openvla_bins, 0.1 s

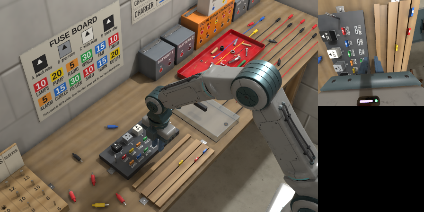R -3 136 1372, -2 69 72, 75 49 -44, 18. Base. Camera 1150, 1 -69 -72

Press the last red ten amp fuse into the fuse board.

144 130 125 128 128 128 42 128 128 128
